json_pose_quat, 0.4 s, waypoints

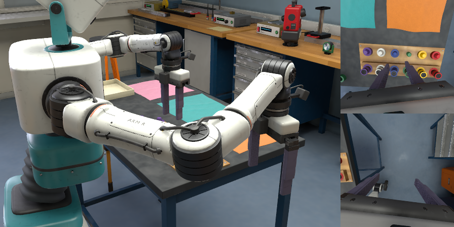R 485 -355 115, 0 0 -100, 0 -100 0, 128. L 430 156 90, 1 0 -100, 39 -92 0, 56. Base. Camera -26 -1048 628, 32 86 -39, 93 -35 -2
{"right": {"position": [0.485, -0.355, 0.115], "rotation": [0.001, -1.000, 0.000, 0.000], "gripper": 0.128}, "left": {"position": [0.430, 0.156, 0.090], "rotation": [0.001, -0.980, -0.199, -0.004], "gripper": 0.056}, "base": [0.000, 0.000, 0.000]}

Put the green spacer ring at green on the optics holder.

{"right": {"rotation": [0.000, -1.000, 0.000, 0.000]}, "left": {"position": [0.395, 0.254, 0.090], "rotation": [0.000, -0.978, -0.210, 0.000], "gripper": 0.059}}
